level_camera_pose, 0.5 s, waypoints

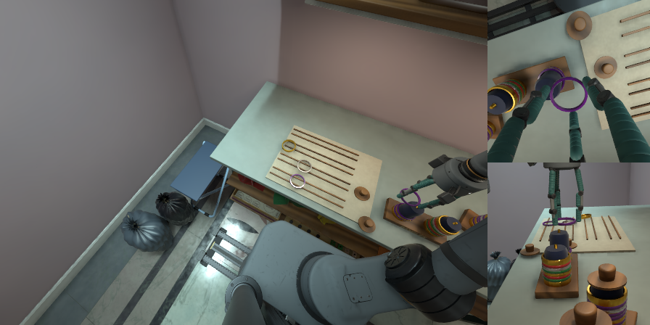R 618 648 222, -1 100 0, -100 -1 6, 67. Base. Camera 788, 0 87 49, 100 0 0
R655662306499600500400499506067 B500500500

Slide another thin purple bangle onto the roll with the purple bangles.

R662662298500600500400500506064
